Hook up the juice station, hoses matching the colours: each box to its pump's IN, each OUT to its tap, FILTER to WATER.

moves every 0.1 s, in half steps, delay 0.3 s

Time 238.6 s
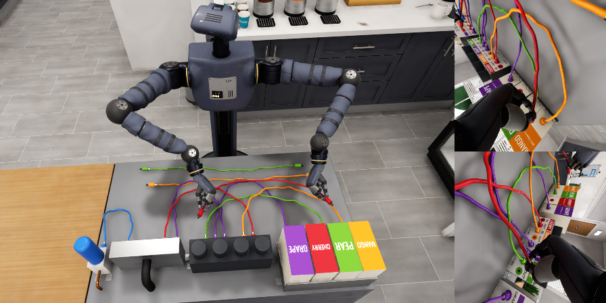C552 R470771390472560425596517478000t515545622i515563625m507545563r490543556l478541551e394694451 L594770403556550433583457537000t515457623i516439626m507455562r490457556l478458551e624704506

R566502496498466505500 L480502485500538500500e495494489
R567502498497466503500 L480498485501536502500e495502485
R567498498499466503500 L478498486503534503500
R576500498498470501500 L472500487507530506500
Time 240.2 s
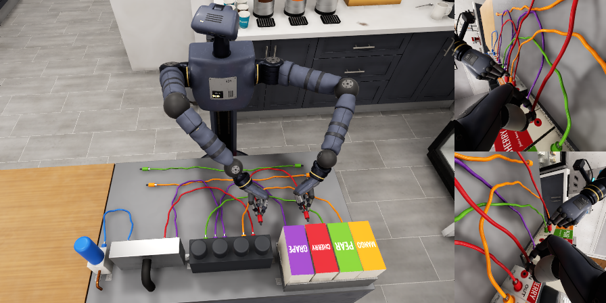C552 R525773385499575434598513513000t515545622i515562625m507545563r490543556l478541551e450682446 L574773389517570431597476500000t515457623i516439626m507455562r490457556l478458551e617702488

R512532468510504473500 L501534464507494525500
R507528472503502479500 L505534469505496520500
R501520478501500482500 L503522477501498513500
R496512486499500489500 L500512487499500507500
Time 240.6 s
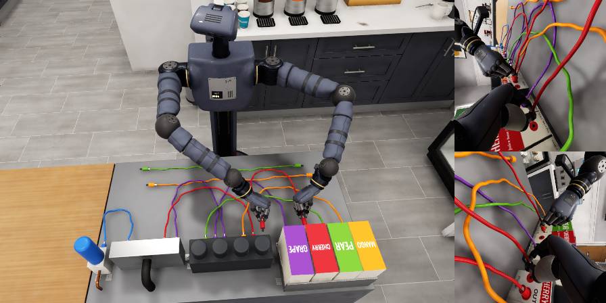C552 R528779380506584446600498507000t515545622i515562625m507545563r490543556l478541551e440703440 L572778384510578438599491505000t515457623i516439626m507455562r490457556l478458551e614707483

L499504494
R501498502499500498500
R503500501
hold
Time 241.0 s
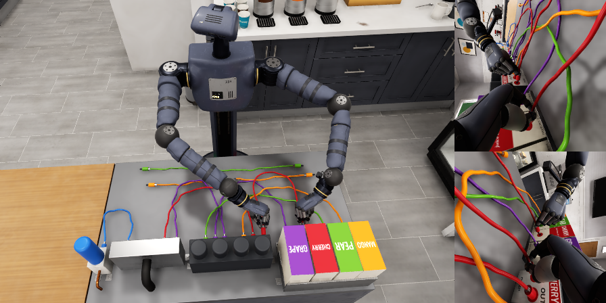C552 R528783376514583446599487507000t515545622i515562625m507545563r490543556l478541551e436718440 L572783379504579439600500507000t515457623i516439626m507455562r490457556l478458551e611716480

hold
R495496498 L499496498
R493496494 L502494495
R494498492 L501494493
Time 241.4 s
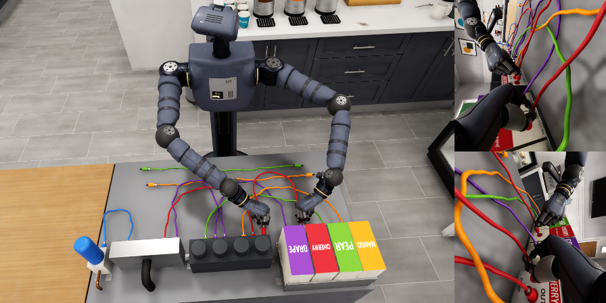C552 R529783376515583446599487507000t515545622i515562625m507545563r490543556l478541551e436718440 L572783379504579438600500506000t515457623i516439626m507455562r490457556l478458551e611716480

R498500492 L501498493
R500500491 L500500491
R501500493 L500502491
R498502492 L500500491
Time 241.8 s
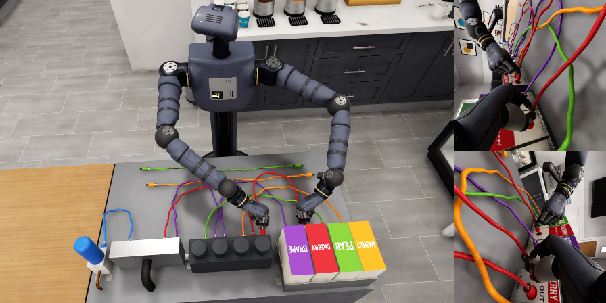C552 R527783375515583446599487507000t515545622i515562625m507545563r490543556l478541551e435719440 L573782378504579438600500506000t515457623i516439626m507455562r490457556l478458551e611716479

R500502491 L500500491
R498504492 L503502492
R496504491 L505504491
R496504491
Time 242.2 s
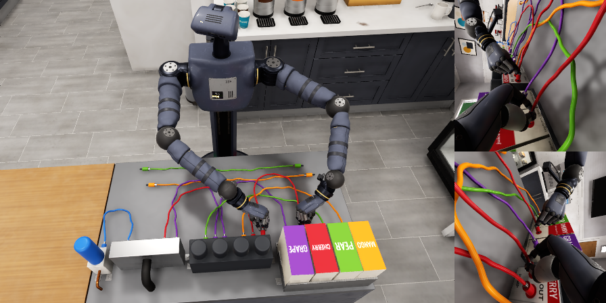C552 R528783373515583446599487507000t515545622i515563625m507545563r490543556l478541551e436721441 L573782376504579438600500506000t515457623i516439626m507455562r490457556l478458551e610717478

hold
hold
hold
R495504485 L506504484
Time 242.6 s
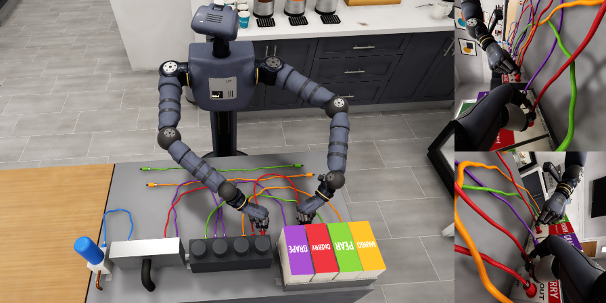C552 R527783373515583446599487507000t515545622i515563625m507545563r490543556l478541551e437723441 L573783376504579438600500506000t515457623i516439626m507455562r490457556l478458551e609718477

R493508475 L508506474
R492508464 L510508465
R490508459 L512506459
R488506450 L510506456
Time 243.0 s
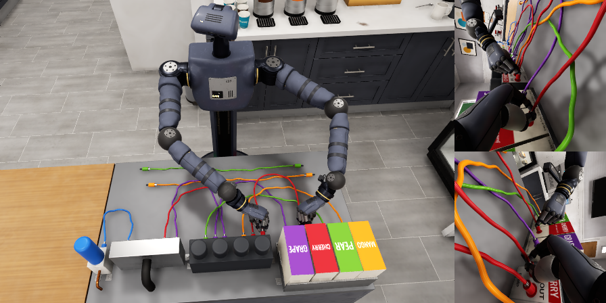C552 R527784372515583446599487507000t515545622i515563625m507545563r490543556l478541551e437724441 L574783375504579438600500506000t515457623i516439626m507455562r490457556l478458551e608718476

R488512450 L512506455
L513508461e483514488
R486510456 L510510460
hold
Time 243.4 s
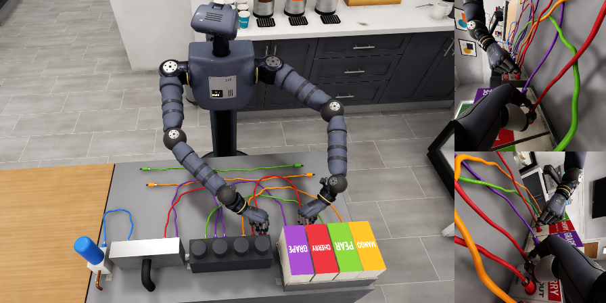C552 R527784370516584447599486509000t516545622i517563625m507545563r490543556l478541551e442728443 L574783373503579439600500505000t516457623i517439626m507455562r490457556l478458551e604720473

hold
R490506469 L506506475
R495504485 L503504488
R497502495 L501502497
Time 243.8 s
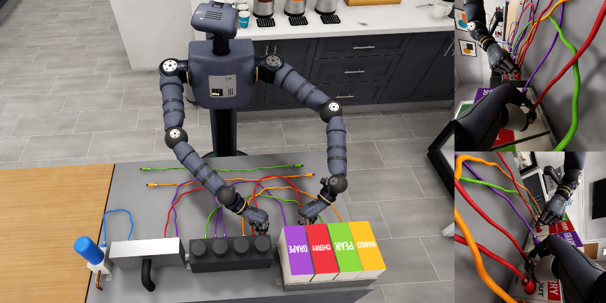C552 R527784370516583447599486509000t517545622i517563625m507545563r490543556l478541551e443729443 L574783373502579439600501504000t516456623i517439626m507455562r490457556l478458551e603722472

R499500503 L500500504
R499498503 L499498503
L498498501
R498498501 L499498503
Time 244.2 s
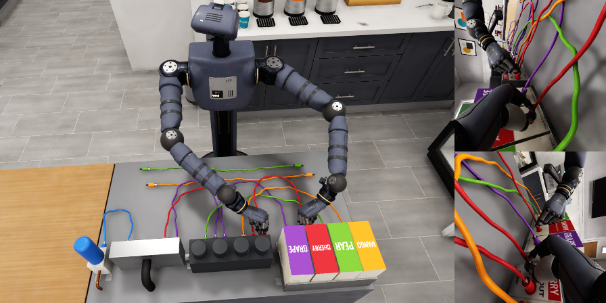C552 R527784370515583447599487508000t516545622i516563625m507545563r490543556l478541551e439726442 L574783373503579439600500506000t515457623i516439626m507455562r490457556l478458551e606721475

R500498500
hold
hold
hold
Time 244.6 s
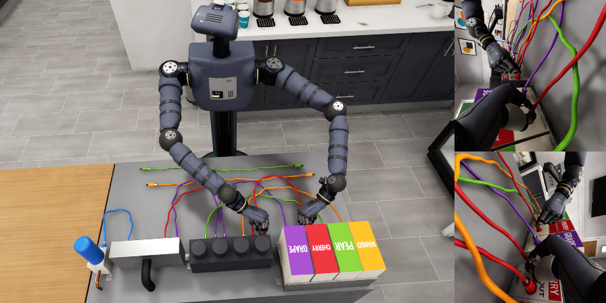C552 R527784370515583446599487507000t515545622i515563625m507545563r490543556l478541551e438725442 L574783373504579438600500506000t515457623i516439626m507455562r490457556l478458551e607720476

hold
R499498503 L499498503
R499496503e497490499
Re499490498 L499498503
hold
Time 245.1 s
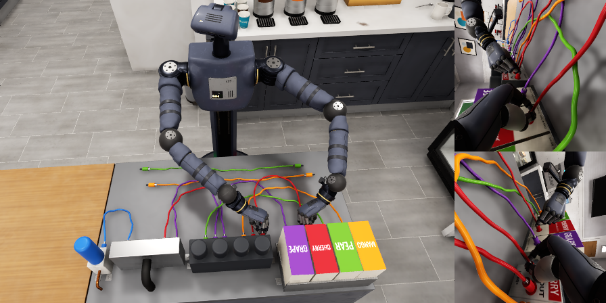C552 R527784370515583446599487507000t515545622i515563625m507545563r490543556l478541551e438725442 L574783373504579438600500506000t515457623i516439626m507455562r490457556l478458551e607720476

hold
hold
R500498504t505530482i509458478 L501498506t506468481i509543476m500501501r500500501
Rt503514493i505473490m500500503r500499504l500500502 L500498509t503484492i505527489m500500502r500501502l500501501
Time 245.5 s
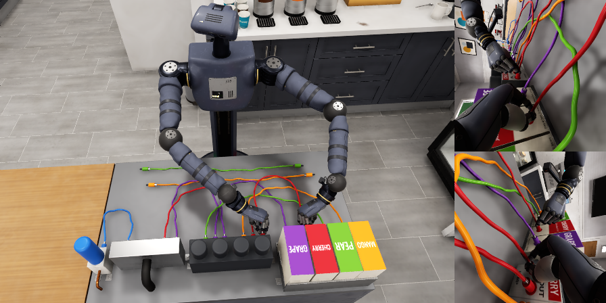C552 R527784370515583446599487507000t515545622i515563625m507545563r490543556l478541551e438724441 L574783373504579438600500506000t515457623i516439626m507455562r490457556l478458551e607720476

R498494505t500494501i501492498m500497507r501496506l501497505 L500496509t501504500i501507498m500503507r500502505l501502506
R498492505t500488502i500501500m499499506r500498505l501498504 L502492508t501511501i500498499m499501510r500502508l500502505
R496486506500500504500t501488502l500499503 L502484508502498495500t501510501i500497499r500501507l500501503
R494478507499502512500m500500502r500500502l500500502 L501476511501498488500t501509501l500500502
R491468513499506516500t500497500m500500502r500499503 L496470515501496482500t500503501m500500502r500500502e511450504
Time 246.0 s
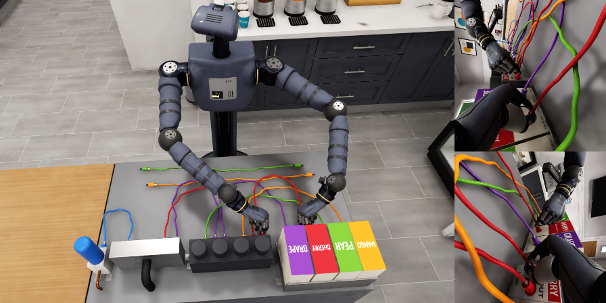C552 R528784371515583446599487507000t514540623i515561626m507543568r490540561l478540555e438724441 L574783373504579438600500506000t514461623i515440626m507457567r490459560l479460555e608720476

R484466523499508516500m500500502r500500502l501500502 L497468521501492478500l501500502
R469468532498514514500t500501500m500500502r500500502 L499470531502488479500t500499500
R457474540499518512500m500500502l500500502e486396504 L498474543501484484500l500500502
R452478544500518509500m500500502r500500501e469432505 L499478547500482487500
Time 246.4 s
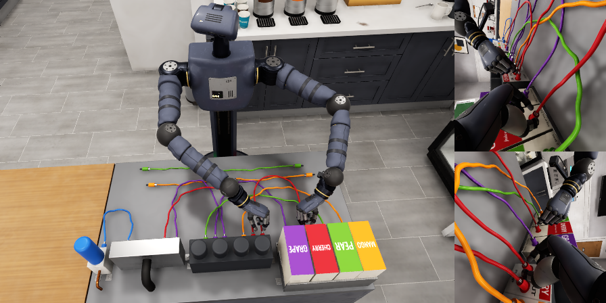C552 R526778373507583445600495505008t515530624i515563626m506543571r490540564l478539557e438715440 L574778376513578439599490509008t515470625i516437625m506457574r490460566l478461557e610714477

R446484549500522504500m500500502l500500501e435484503 L499482551501480488500l500500501e514450525
R438486551499528503500e413518503 L499486555502476490500e516468530
R427486551496532502500 L500488557502472490500e520492535
R422488556496532500500 L502490561500468491500e525516539
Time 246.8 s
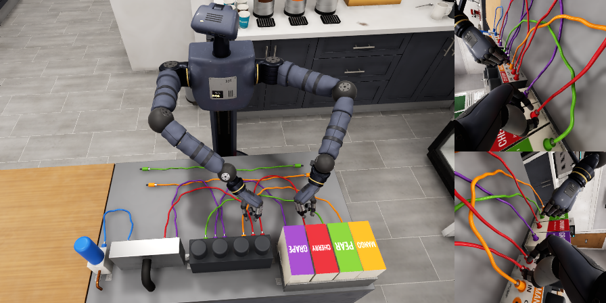C552 R516773382493583444600503493007t515531625i515563626m506543573r490540566l478539559e434696441 L575773385529576442596478520007t515469624i516437625m506457574r490460566l478461559e613701482

R419488557496534500500 L506492561499466494500e525524539
R419492557496536502500 L507494558500466496500
R415498555495536503500 L506496557500466496500
R412502554495536503500 L504498556498464496500
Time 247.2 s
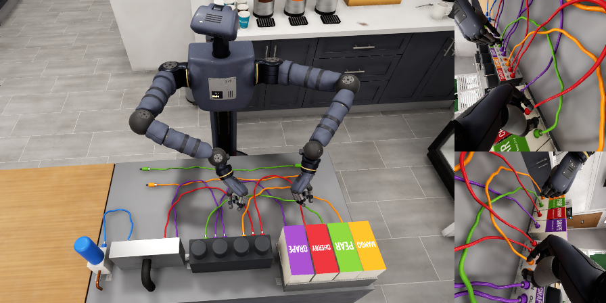C552 R500770393481581445595503470007t515531625i515563626m506543574r490540566l478539559e416699442 L575771398545574450588472539007t515469624i516437625m506457574r490460566l479461560e617698489

R412502552497536503500 L505498555498464496500
R412502552497536503500e464502517 L506500557499466498500
R413504551497536503500e464500517 L508502556499466498500
R413506549497538503500e464504517 L507504554499464498500
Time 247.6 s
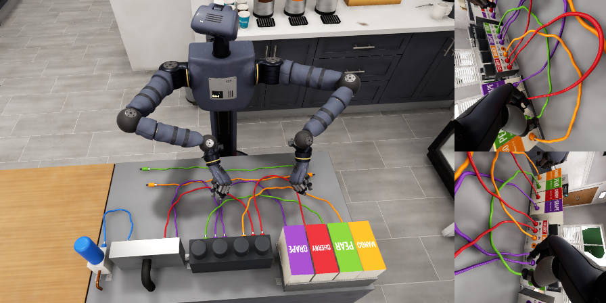C552 R481769405466579449584501446007t515531625i515563626m506543574r490540566l478539559e403700446 L577770411559572463574470560007t515469624i516437625m506457574r490460566l479461560e620701495

R411508546498538505500e468510517 L506506550499464498500
R410510544498538505500e466510518 L507506548497466499500
R410510544498538505500e467514520 L508506547497466497500
R409512542498538505500e466516522 L509508549497466497500
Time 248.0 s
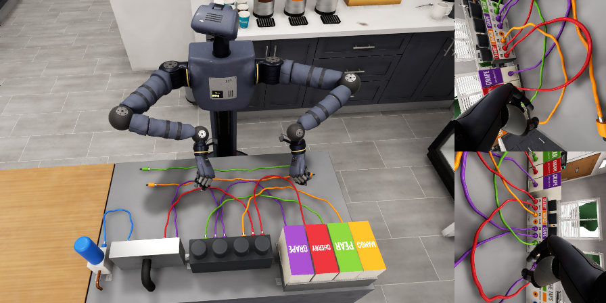C552 R462769415453577457567500426007t515531625i515563626m506543574r490540566l478539559e394701450 L579770423567571479556470577007t515469624i516437625m506457574r490460566l479461560e621703498

R410516539499536507500e464514523 L508512545496466500500
R410518535499536507500e465516525 L509514542496466500500
R412520530499538507500e465518525 L510518537493464499500
R411524528500538504500e465518529 L509522533490466498500
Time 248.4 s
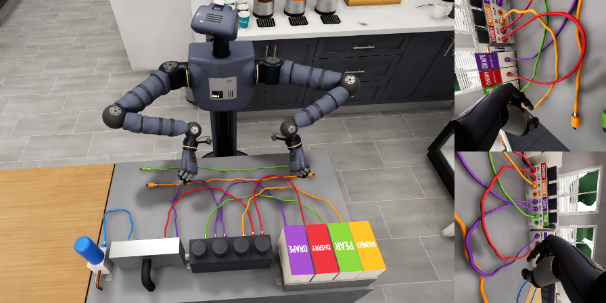C552 R442771425441575470545499410007t515531625i515563626m506543574r490540566l478539559e386704454 L581772434571570494535472590007t515469624i516437625m506457574r490460566l479461560e621704497

R418530523500534504500 L508528527486468498500
R423536516501532506500 L508534523482470499500
R440538508500526504500 L508538516478476499500
R460536503499516503500 L507536510477484497500
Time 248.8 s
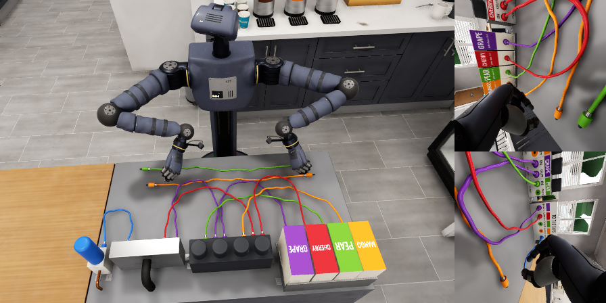C552 R423776432433573487519499402007t515531625i515563626m506543574r490540566l478539559e378708461 L583776442571570507511479597007t515469624i516437625m506457574r490460566l479461560e620707495

R478528501501508502500 L504528505479492498500e491514486
R493518499501504502500 L501520502485496500500e494512492
R499510498 L500510500491498500500e498508496
hold
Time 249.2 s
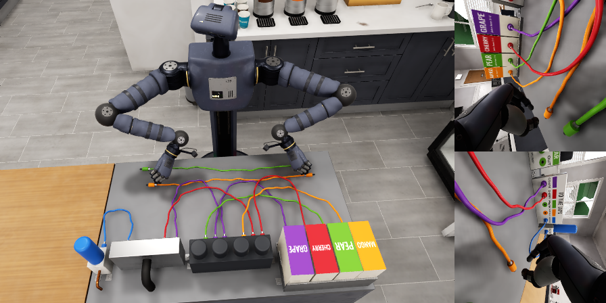C552 R411783434430571498503500400007t515531625i515563626m506543574r490540566l478539559e373712465 L584783446571571507495494600007t515469624i516437625m506457574r490460566l479461560e619713492

hold
hold
hold
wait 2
R500502500
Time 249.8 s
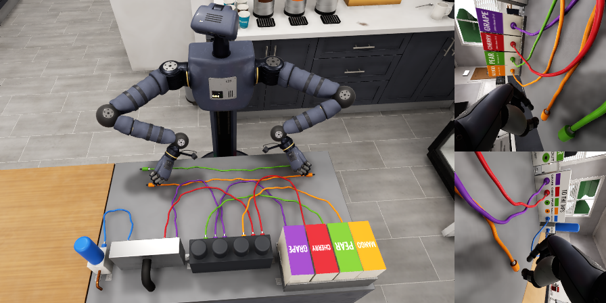C552 R411785434429571498502500400007t515531625i515563626m506543574r490540566l478539559e373713465 L584785446571571504494500600007t515469624i516437625m506457574r490460566l479461560e618714490

hold
R500500500
hold
R500502500 L500504500
R501514502500498500500 L500514500
R501526502e507506492 L500526500500498500500
R500536500500498500500 L500536500
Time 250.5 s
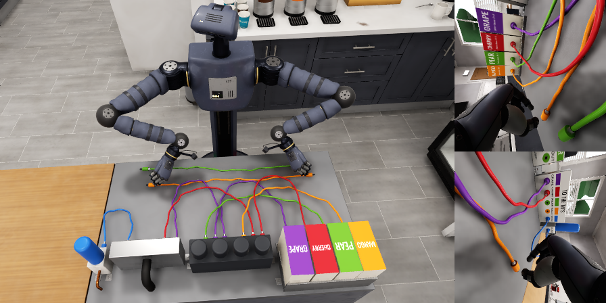C552 R411785433429571498502500400007t515531625i515563626m506543574r490540566l478539559e373714465 L584785446571571504494500600007t515469624i516437625m506457574r490460566l479461560e618714490

R500538500 L500538500500498500500
R498530501 L501530502
R498518501 L503518501
R500508500 L500508500
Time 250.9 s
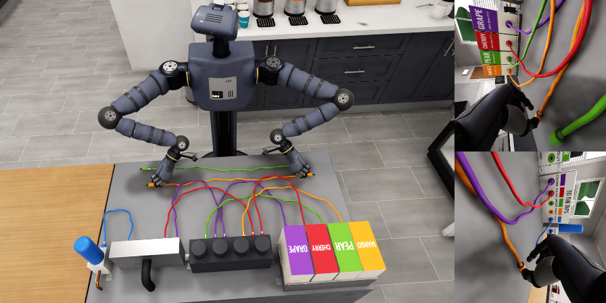C552 R411791434429570498503500400007t515531625i515563626m506543574r490540566l478539559e375715464 L584791446571571505493500600007t515469624i516437625m506457574r490460566l479461560e617717489

hold
R500500500 L500500500
hold
Rt500506500i501494500 Lt500495500i500504500
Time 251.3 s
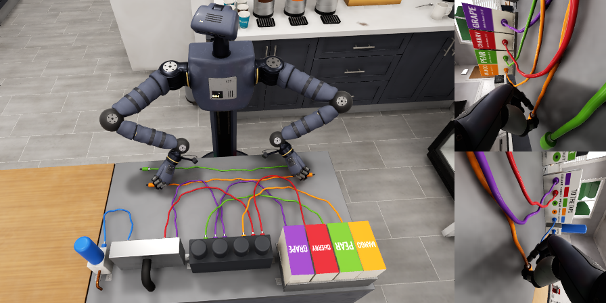C552 R411795434429570497503500400007t515531625i515563626m506543574r490540566l478539559e376718463 L584795446570571505493500600007t515469624i516437625m506457574r490460566l479461560e616719488

hold
Rt500506500i501493500 Lt500495500i500504500
Rt500505500i500495500 Lt500495500i501504500
Rt501513496i502486495m500500499 Lt500495500i501504500
Rt504535483i507465481m500500497r500501498l501500498 Lt500499499i500501499
